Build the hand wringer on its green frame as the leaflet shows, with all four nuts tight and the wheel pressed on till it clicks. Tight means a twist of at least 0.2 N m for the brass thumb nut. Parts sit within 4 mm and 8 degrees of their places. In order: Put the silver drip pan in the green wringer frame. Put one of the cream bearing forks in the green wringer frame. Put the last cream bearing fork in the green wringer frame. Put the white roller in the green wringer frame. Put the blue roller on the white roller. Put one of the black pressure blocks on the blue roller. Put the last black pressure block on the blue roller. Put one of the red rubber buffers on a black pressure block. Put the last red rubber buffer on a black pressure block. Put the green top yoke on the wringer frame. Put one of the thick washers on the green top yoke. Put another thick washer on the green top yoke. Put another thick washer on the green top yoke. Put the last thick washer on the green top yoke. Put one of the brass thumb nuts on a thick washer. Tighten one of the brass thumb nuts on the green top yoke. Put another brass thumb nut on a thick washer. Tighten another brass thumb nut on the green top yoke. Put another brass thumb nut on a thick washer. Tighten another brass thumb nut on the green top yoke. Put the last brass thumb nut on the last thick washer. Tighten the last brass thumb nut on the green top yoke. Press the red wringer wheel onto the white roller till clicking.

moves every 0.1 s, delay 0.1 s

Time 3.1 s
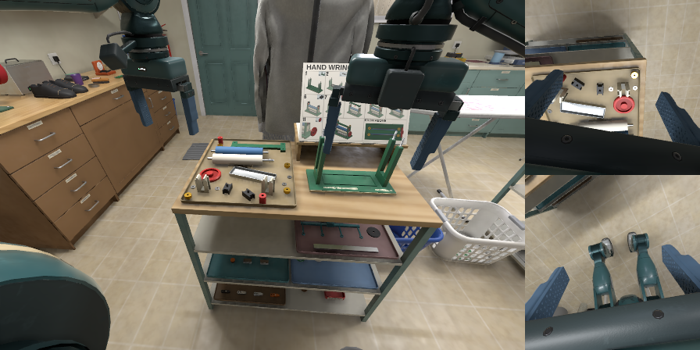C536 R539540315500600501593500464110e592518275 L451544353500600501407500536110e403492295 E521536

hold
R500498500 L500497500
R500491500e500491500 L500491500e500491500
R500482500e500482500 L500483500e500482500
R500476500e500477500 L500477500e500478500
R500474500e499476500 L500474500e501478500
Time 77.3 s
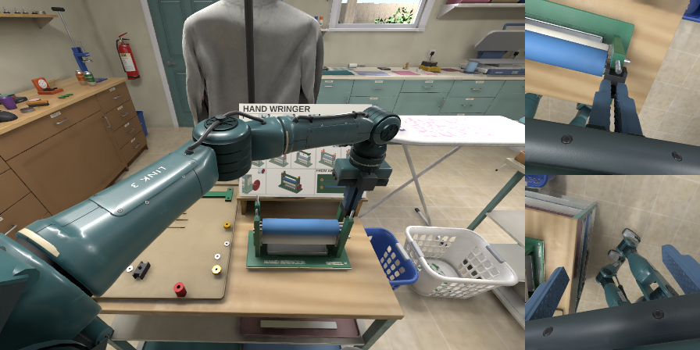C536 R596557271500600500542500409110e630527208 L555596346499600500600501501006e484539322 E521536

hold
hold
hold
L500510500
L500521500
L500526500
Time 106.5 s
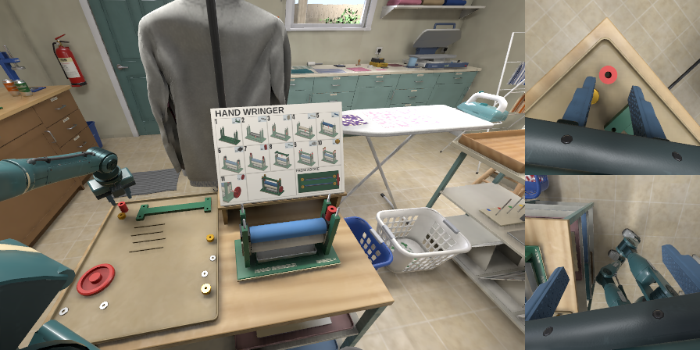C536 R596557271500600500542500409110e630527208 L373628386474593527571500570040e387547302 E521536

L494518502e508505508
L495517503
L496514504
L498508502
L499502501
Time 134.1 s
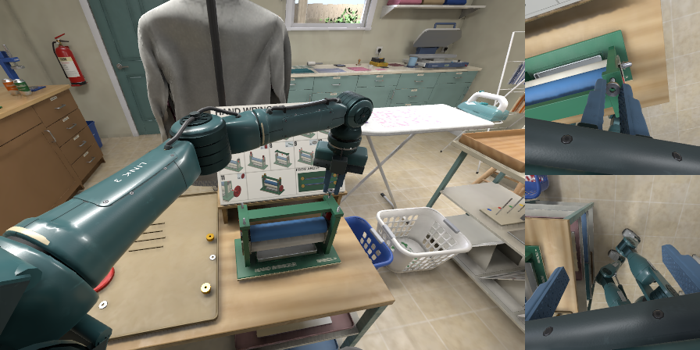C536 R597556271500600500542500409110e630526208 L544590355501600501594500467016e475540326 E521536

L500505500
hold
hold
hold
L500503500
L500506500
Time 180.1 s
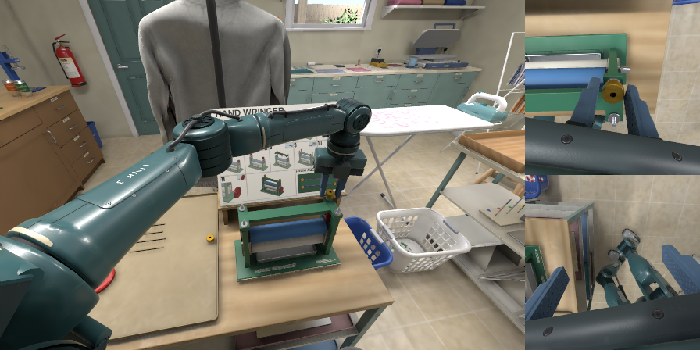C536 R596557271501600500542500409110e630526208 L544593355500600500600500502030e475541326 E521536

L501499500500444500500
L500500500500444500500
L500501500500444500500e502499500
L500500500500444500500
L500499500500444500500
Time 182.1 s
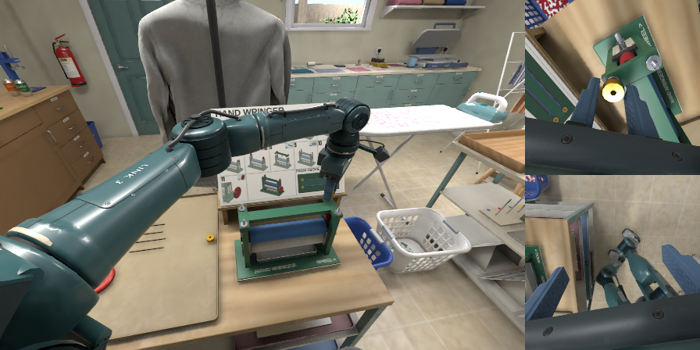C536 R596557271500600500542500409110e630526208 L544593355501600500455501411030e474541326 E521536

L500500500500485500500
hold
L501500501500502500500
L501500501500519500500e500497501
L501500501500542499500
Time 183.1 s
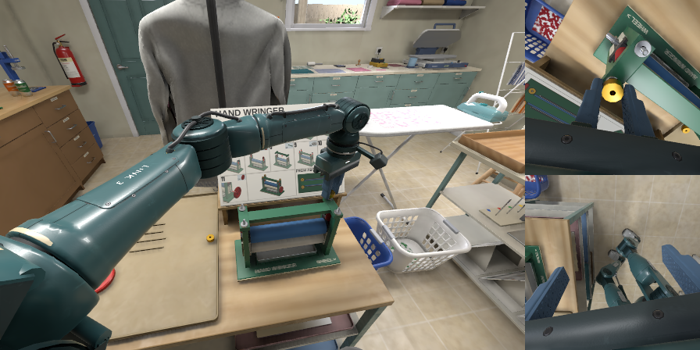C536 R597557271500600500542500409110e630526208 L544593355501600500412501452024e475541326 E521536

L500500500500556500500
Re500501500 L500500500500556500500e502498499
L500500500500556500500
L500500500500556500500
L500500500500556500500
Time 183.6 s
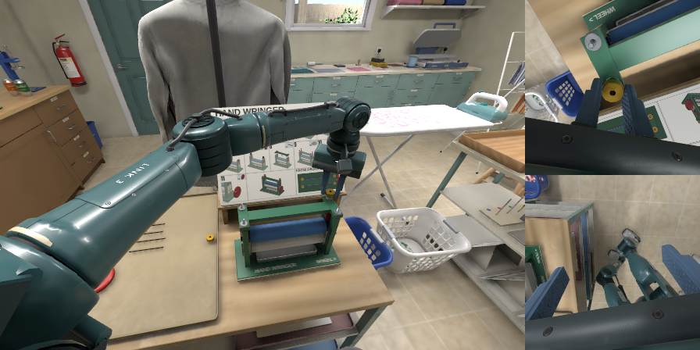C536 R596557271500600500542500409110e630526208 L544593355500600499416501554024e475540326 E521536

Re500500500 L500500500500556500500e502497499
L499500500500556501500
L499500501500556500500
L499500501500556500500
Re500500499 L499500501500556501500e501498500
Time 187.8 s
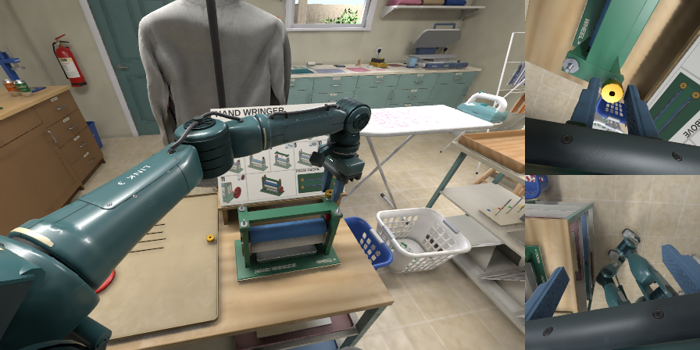C536 R596557271500600500542500409110e630526208 L544594355500600499450501587030e476541326 E521536

L500500500500445500500
L500500500500445500500e498499501
L500500500500444500500
L500500500500444500500
L500500500500444500500e498499501
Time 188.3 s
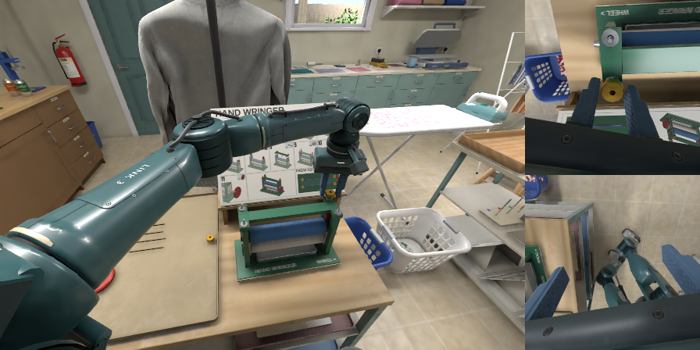C536 R596557271500600500542500409110e630526208 L544593355501600499400501499030e475541326 E521536

L500500500500444500500
L500500500500444500500
L500500500500444500500e498500501
L500500500501445500500
L500500500501452500470
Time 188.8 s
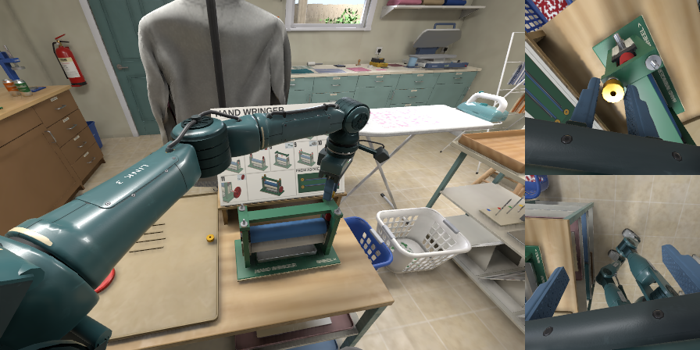C536 R596557271500600500542500409110e630526208 L544593355501600500443500418030e475541326 E521536

L500500500500472500500
hold
L500500501500499500500
L500500501500507500500
L500500501500528500500e500497501
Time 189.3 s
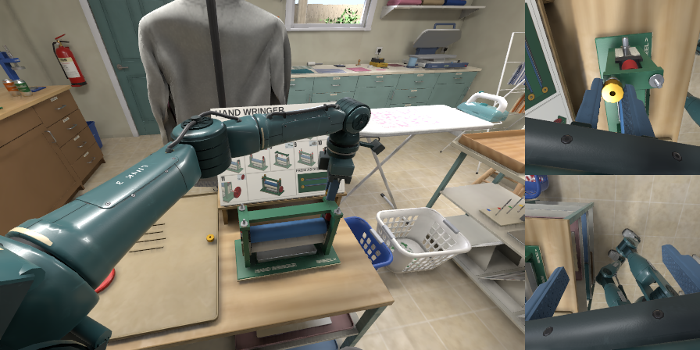C536 R596557271500600500542500409110e630526208 L544593355501600501484501401024e475541326 E521536

L500500501500547500500
L500500501500555500500
L500500501500556500500
Re500501500 L500500501500556500500e501498500
L500500501500556500500
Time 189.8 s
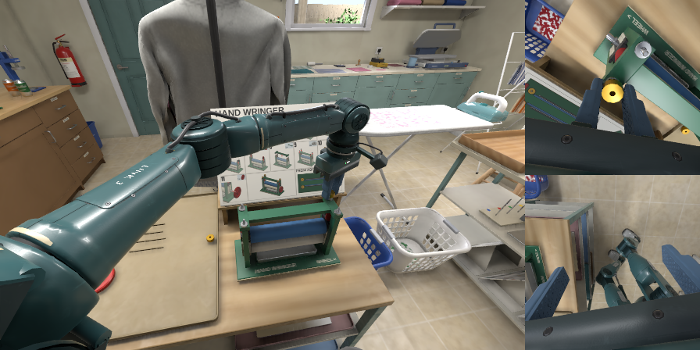C536 R596557271500600500542500409110e630526208 L544593355501600500412501452024e474541326 E521536

L500500501500556500500
L500500501500555500500
L500500501500555500500e502498500
L500500501500556500500
L500500501500556500500
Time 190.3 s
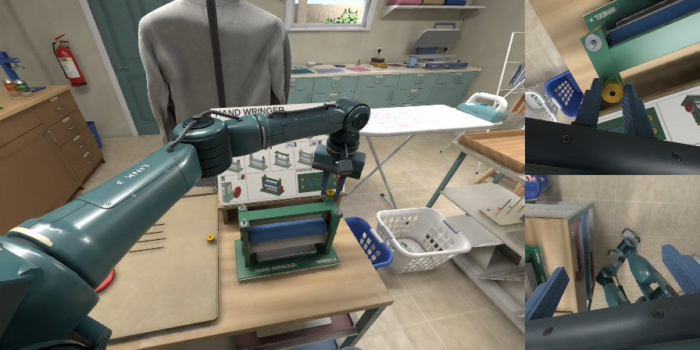C536 R596557271500600501542500409110e630526208 L544593355501600499410501543024e475541326 E521536

L500500501500556500500
L500500501500556500500e501498500
L500500501500556500500
L500500501500556500500
L500500501500555500500
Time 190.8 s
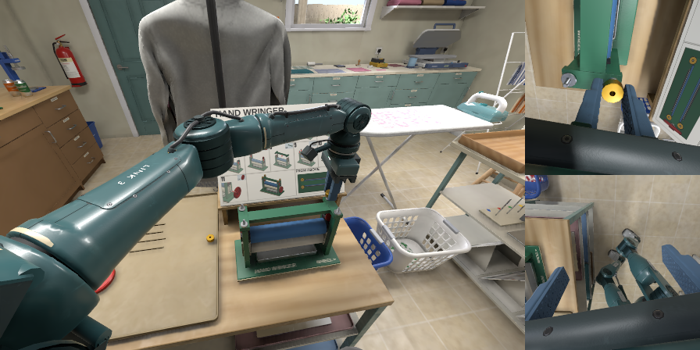C536 R596557271500600501542500409110e630526208 L544594355500600499504501600024e476541326 E521536

Re500501500 L500500501500555500500e500497500
L500500501500556500500
L500500501500556500500
L500500501500556500500
Re500500499 L500500501500556500500e499498500
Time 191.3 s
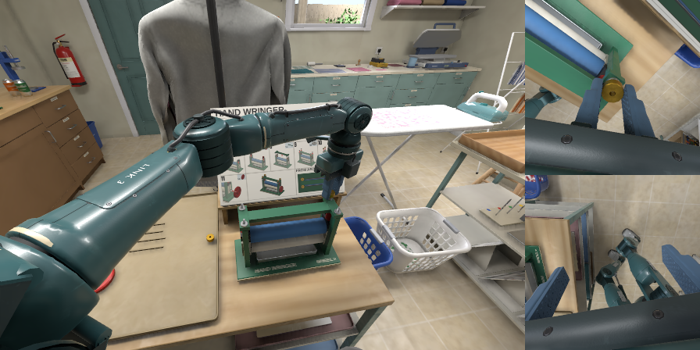C536 R596557271500600500542500409110e630526208 L544593355499600500589500546024e476541326 E521536

L500500501500556500500
L500500501500556500500
L500500501500555500500
L500500501500555500500e499498500
L500500501500549500500
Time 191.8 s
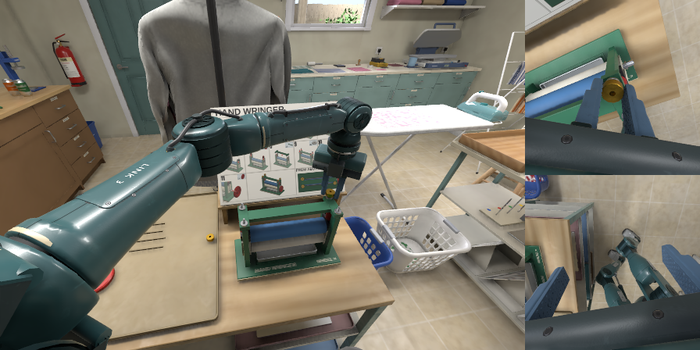C536 R596556271500600501542500409110e630526208 L544593355500600501584500445024e475541326 E521536

L500500501500528500500
hold
L500500501500501500500
hold
hold
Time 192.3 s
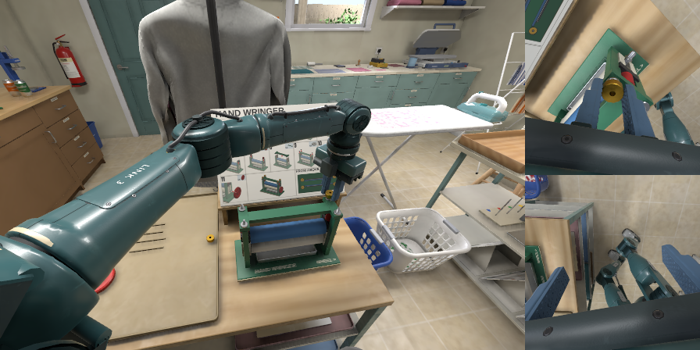C536 R596557271500600500542500409110e630526208 L544594355500600501559500419024e475541326 E521536

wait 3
L500500501500499500514
L500500501500499500506
hold
hold
L500500499501488500500
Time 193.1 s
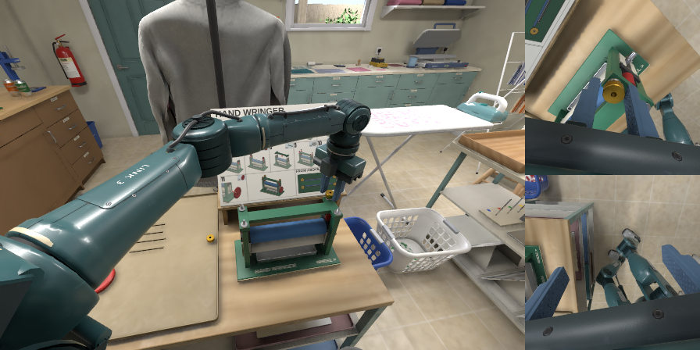C536 R596557271500600500542500409110e630526208 L544594355500600500560500420030e475541326 E521536

L500500500501465500500
Re499500500 L500500500500449500500e501498500
L500500500500445500500
L500499500500444500500
L501500500500444500500
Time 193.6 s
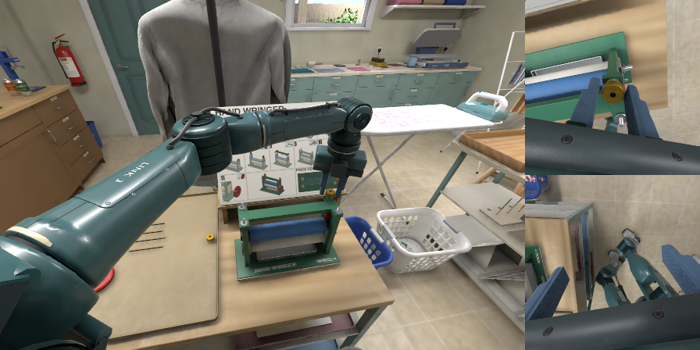C536 R596556271500600500542500409110e630525208 L544593355499600501599501483030e475540326 E521536

L500501500500445500500e501499499
L500500499500445500500
L500500500500444500500
L500501500500444500500
Re500500500 L500500500500444500500e500498500
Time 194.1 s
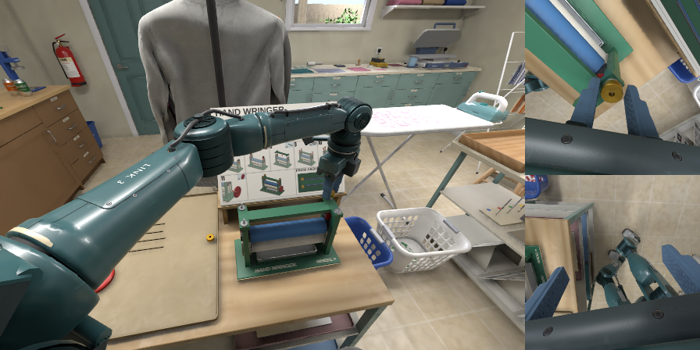C536 R596557271500600500542500409110e630525208 L544593355499600500563501578030e476540326 E521536

L500499500500444500500
L500499500500444500500
L500501500500444500500
L500501500500445500500e499499501
Re501504501 L500500500500445500500
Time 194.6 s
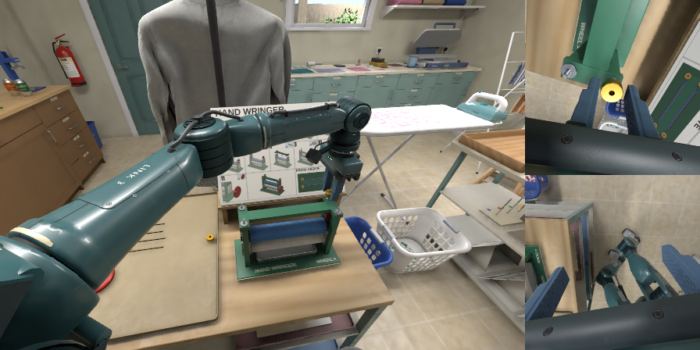C536 R596557271500600500542500409110e630525208 L544593355500600499463501593030e476541326 E521536

L500499500500444500500
L500500500500444500500
L500500500500444500500e498498501
L499500500500444500500
L500499500500444500500
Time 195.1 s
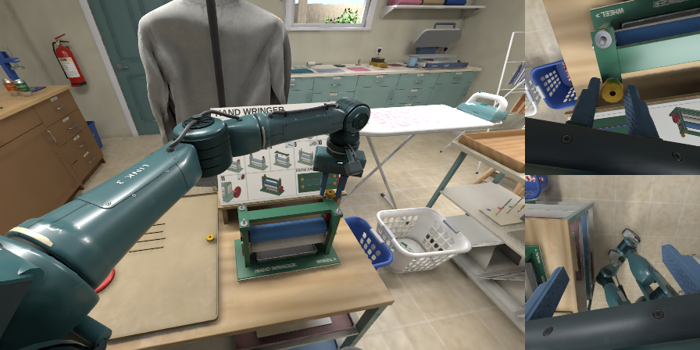C536 R596557271500600500542500409110e630526208 L544594355501600499401501513030e475541326 E521536

L500501500500444500500
L500500500500445500500e499499501
L500500500500445500500
L500500500500444500500
L500500500500444500500e500499501
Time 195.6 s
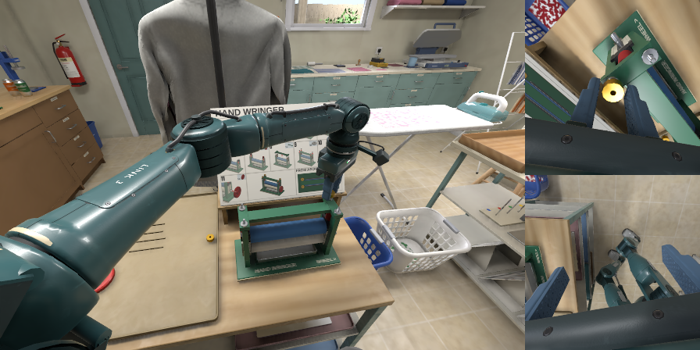C536 R596557271500600500542500409110e630526208 L544593355501600500431501427030e475541326 E521536

L500500500500457500470
L500500500500479500500
hold
L500500501
L500500501500513500500
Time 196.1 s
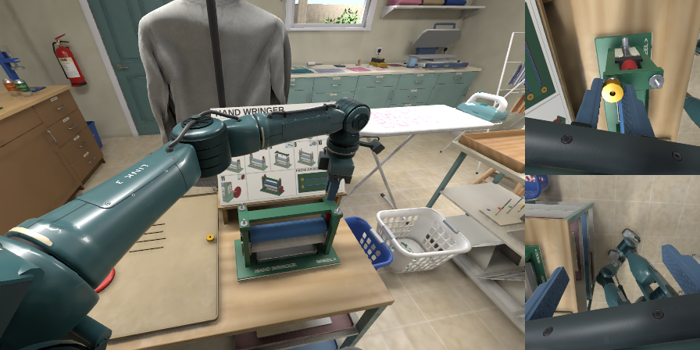C536 R596557271500600500542500409110e630526208 L544593355501600500485500401024e475541326 E521536

L500500501500535500500
L500500501500551500500e500498501
L500500501500555500500
L500500501500555500500
L500500501500556500500
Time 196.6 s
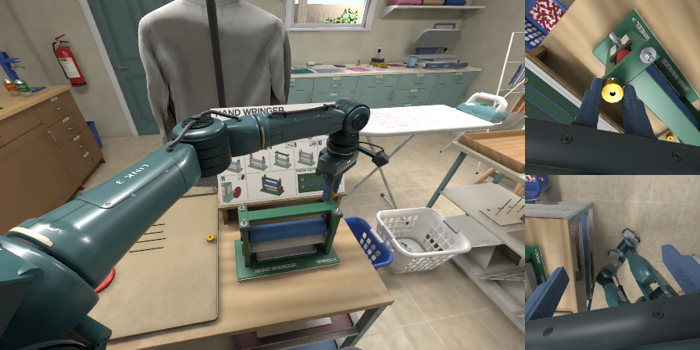C536 R596557271500600500542500409110e630526208 L544594355501600500421500439024e475541326 E521536

L500500501500556500500e500499500
L500500501500556500500
L500500501500556500500
L500500501500556500500e500498500
L500500501500556500500
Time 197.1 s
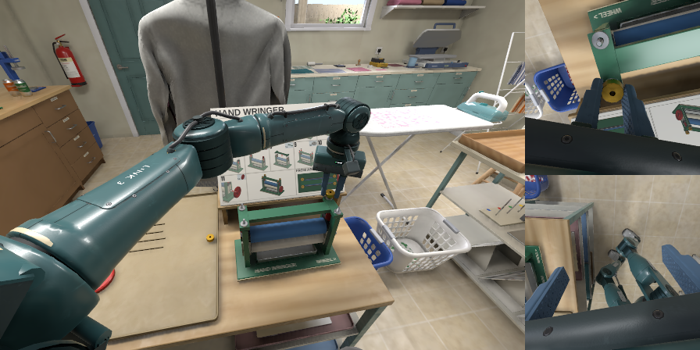C536 R596557271500600500542500409110e630526208 L544594355500600499408500539024e475541326 E521536

L500500501500555500500
L500500501500555500500
L500500501500556500500e501498500
L500500501500556500500
L500500501500556500500
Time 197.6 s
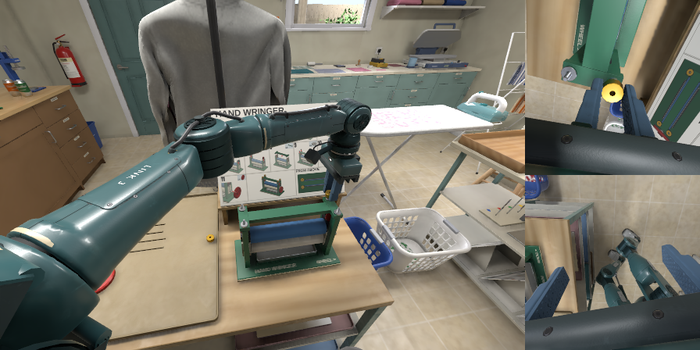C536 R596557271500600500542500409110e630527208 L544594355499600499489501599024e476541326 E521536

L500500501500556500500
L500500501500556500500e499498501
L500500501500555500500
L500500501500555500500
L500500501500556500500
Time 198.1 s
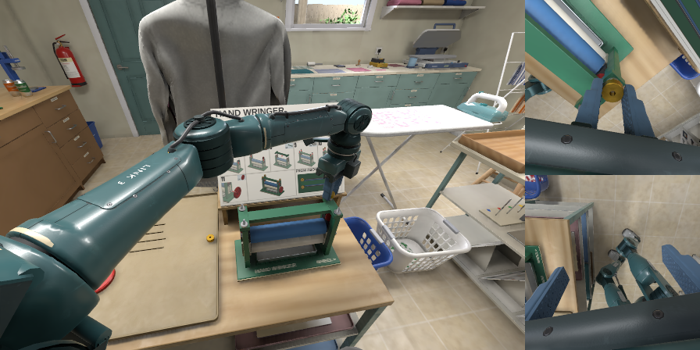C536 R596557271500600500542500409110e630526208 L544594355499600500581500559024e476541326 E521536

Re500501500 L500500501500556500500e499497500
L500500501500556500500
L500500501500556500500
L500500501500556500500
Re500500499 L499500500500556500500e498498501
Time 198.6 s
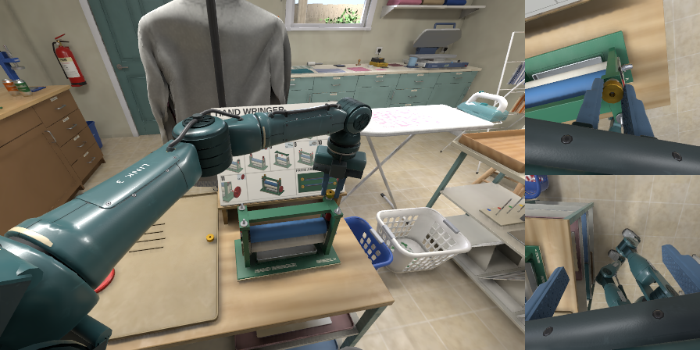C536 R596557271500600500542500409110e630526208 L544593355500600501591500458022e475540326 E521536

L499500500500543500500
L499500500500520500500
L499500500500505500500
hold
hold
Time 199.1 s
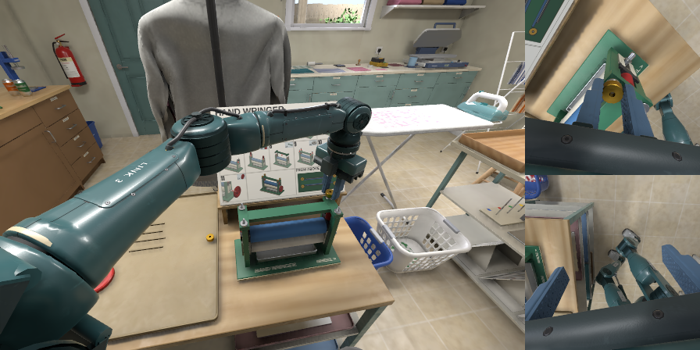C536 R596556271500600500542500409110e630526208 L544593355500600501559500420022e475540326 E521536

hold
hold
L499500500500499500515
L499500500500499500508
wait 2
L500500500500499500500
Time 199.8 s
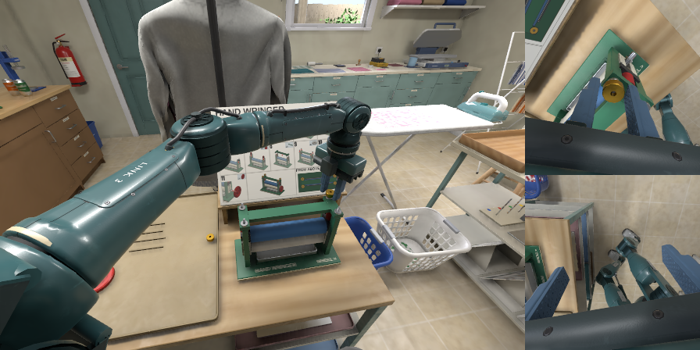C536 R596556271500600500542500409110e630526208 L544593355500600501560501420030e475540326 E521536

L500500500500481500500
L500500500500459500500
L500501500500447500500
Re500500500 L500501500500444500500e502498499
L501500500500444500500
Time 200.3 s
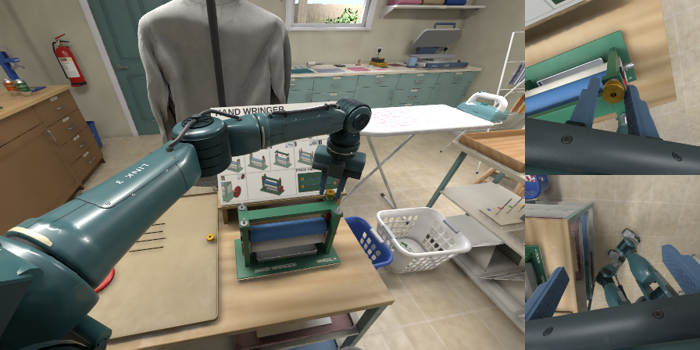C536 R596556271500600500542500409110e630526208 L544593355500600501591500460030e475541326 E521536

L501499500500444500500
L500500499500444500500
L500500500500445500500e501500499
L500500500500445500500
L500500500500444500500
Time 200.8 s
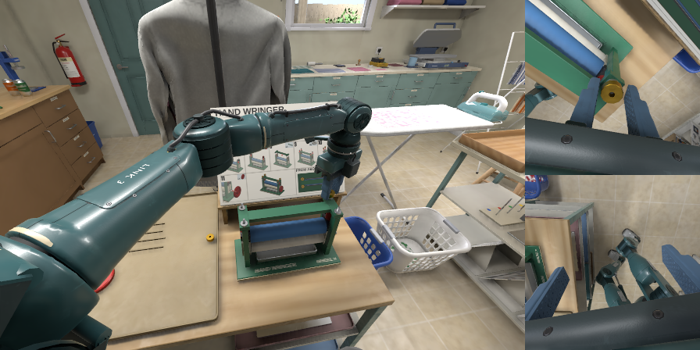C536 R596557271500600500542500409110e630526208 L544593355499600500573500568030e475541326 E521536

Re500500499 L500500500500444500500e501498500
L500500500500444500500
L500499500500444500500
L500500500500444500500
Re500500500 L500500500500444500500e500498500
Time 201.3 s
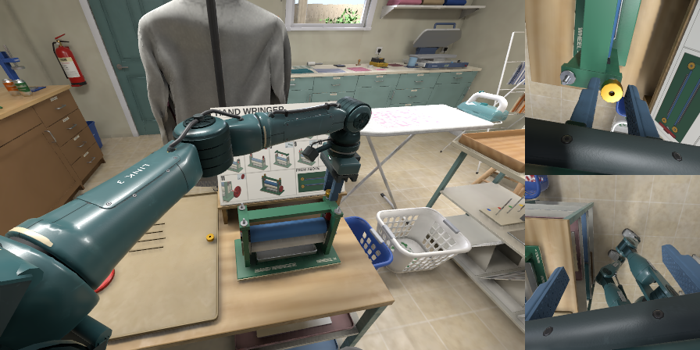C536 R596556271500600500542500409110e630526208 L544593355500600500476500597030e476540326 E521536

L500500500500445500500
L500500500500445500500
L500501500500444500500
L500500500500444500500e499500501
L500500500500444500500
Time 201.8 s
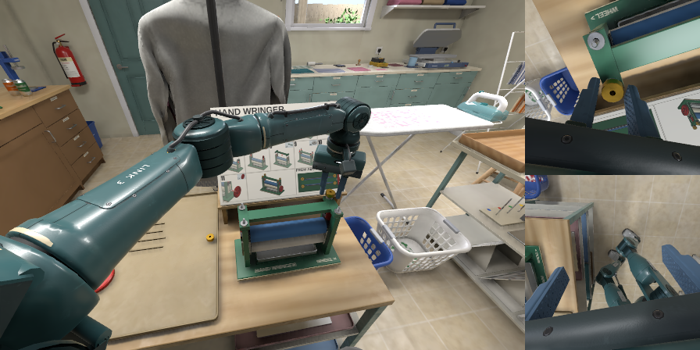C536 R596556271500600500542500409110e630525208 L544593355500600499404500527030e475541326 E521536

L500500500500444500500e498499501
L500500500500444500500
L500499500500445500500
L500500500500445500500e498499501
L499500500501444500500
